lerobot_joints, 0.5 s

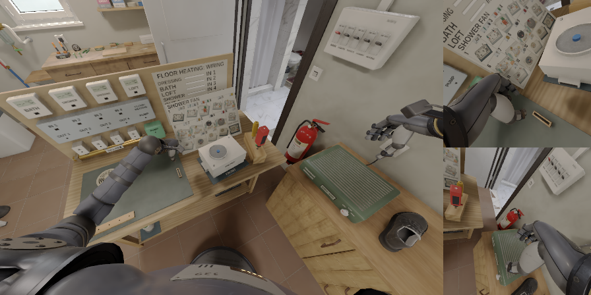R joints 89 88 -75 121 73 -74 43, 470 -401 388, 0 1 -100, 99 -14 0, 61, tips 16 9 124, 21 85 125, 4 85 125, -13 85 122, -27 87 109. L joints 13 38 -18 106 25 -71 26, 536 298 123, 0 1 -100, -100 -1 0, 21, tips 15 -21 124, 15 -72 125, 6 -43 74, -10 -40 66, -21 -39 59. Torso joints 810. Base. Head 8 50. Camera 126 11 717, 64 9 -77, 14 -99 0
{"right_j1.pos": 89.4, "right_j2.pos": 87.8, "right_j3.pos": -75.2, "right_j4.pos": 120.7, "right_j5.pos": 73.0, "right_j6.pos": -74.1, "right_j7.pos": 42.7, "right_grip.pos": 63, "right_thumb_x.pos": 15.6, "right_thumb_y.pos": 9.1, "right_thumb_z.pos": 124.2, "right_index_x.pos": 21.2, "right_index_y.pos": 84.5, "right_index_z.pos": 125.3, "right_middle_x.pos": 4.0, "right_middle_y.pos": 84.8, "right_middle_z.pos": 125.1, "right_ring_x.pos": -12.9, "right_ring_y.pos": 84.9, "right_ring_z.pos": 121.8, "right_little_x.pos": -27.3, "right_little_y.pos": 86.8, "right_little_z.pos": 109.2, "left_j1.pos": 13.1, "left_j2.pos": 37.8, "left_j3.pos": -17.6, "left_j4.pos": 106.0, "left_j5.pos": 25.3, "left_j6.pos": -70.9, "left_j7.pos": 25.6, "left_grip.pos": 22, "left_thumb_x.pos": 15.0, "left_thumb_y.pos": -21.3, "left_thumb_z.pos": 124.4, "left_index_x.pos": 15.3, "left_index_y.pos": -71.7, "left_index_z.pos": 125.2, "left_middle_x.pos": 6.4, "left_middle_y.pos": -43.3, "left_middle_z.pos": 73.8, "left_ring_x.pos": -10.2, "left_ring_y.pos": -40.5, "left_ring_z.pos": 65.7, "left_little_x.pos": -21.2, "left_little_y.pos": -39.3, "left_little_z.pos": 59.4, "t1.pos": 809.8, "forward.pos": 0.0, "left.pos": 0.0, "turn_left.pos": 0.0, "pan.pos": 7.9, "tilt.pos": 50.0}

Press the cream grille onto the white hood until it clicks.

{"right_j1.pos": 89.4, "right_j2.pos": 87.7, "right_j3.pos": -75.2, "right_j4.pos": 120.7, "right_j5.pos": 73.0, "right_j6.pos": -74.1, "right_j7.pos": 42.7, "right_grip.pos": 63, "right_thumb_x.pos": 15.5, "right_thumb_y.pos": 9.0, "right_thumb_z.pos": 124.1, "right_index_x.pos": 21.2, "right_index_y.pos": 84.6, "right_index_z.pos": 125.2, "right_middle_x.pos": 4.1, "right_middle_y.pos": 84.9, "right_middle_z.pos": 125.0, "right_ring_x.pos": -12.9, "right_ring_y.pos": 85.0, "right_ring_z.pos": 121.8, "right_little_x.pos": -27.1, "right_little_y.pos": 86.0, "right_little_z.pos": 109.1, "left_j1.pos": -1.1, "left_j2.pos": 49.9, "left_j3.pos": -4.8, "left_j4.pos": 103.1, "left_j5.pos": 37.3, "left_j6.pos": -58.6, "left_j7.pos": 20.2, "left_grip.pos": 22, "left_thumb_x.pos": 14.9, "left_thumb_y.pos": -21.4, "left_thumb_z.pos": 124.6, "left_index_x.pos": 15.3, "left_index_y.pos": -72.6, "left_index_z.pos": 125.4, "left_middle_x.pos": 6.3, "left_middle_y.pos": -43.3, "left_middle_z.pos": 73.9, "left_ring_x.pos": -10.1, "left_ring_y.pos": -39.9, "left_ring_z.pos": 65.4, "left_little_x.pos": -21.6, "left_little_y.pos": -39.3, "left_little_z.pos": 59.4, "t1.pos": 809.9, "forward.pos": 0.0, "left.pos": 0.1, "turn_left.pos": 0.0, "pan.pos": 7.9, "tilt.pos": 50.0}
